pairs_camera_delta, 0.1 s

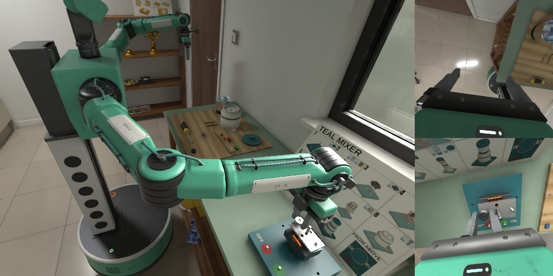R 269 237 597, -4 82 58, 35 55 -76, 27. L -146 -547 1374, -3 82 57, 35 54 -77, 110. Base. Camera 647, 3 -82 -57

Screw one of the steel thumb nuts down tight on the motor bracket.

R: position x=+0 y=+0 z=+0 rotation rx=+0.7 ry=-21.9 rz=-15.0 | L: position x=+0 y=+0 z=+0 rotation rx=+0.0 ry=+0.0 rz=-0.1 | base forward=+0 left=+0 turn_left=+0.0
